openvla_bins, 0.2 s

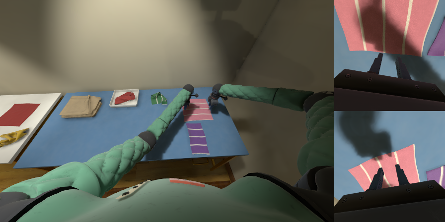R 399 -41 1025, 0 61 79, -8 79 -61, 34. L 168 -41 1035, 0 60 80, -9 80 -60, 37. Base. Camera 1667, 0 -61 -79

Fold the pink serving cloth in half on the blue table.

132 124 157 127 115 111 79 132 132 147 125 116 110 86 128 128 128
